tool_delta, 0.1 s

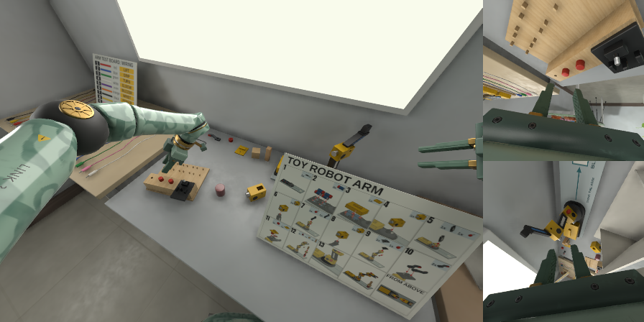R 440 267 273, -37 72 59, -22 55 -81, 27. L -286 448 412, -65 74 -17, 25 0 -97, 36. Base. Head 3 46. Camera 569, 0 72 70, 100 0 0

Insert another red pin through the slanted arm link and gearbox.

R500500500 L508502527 B500500500
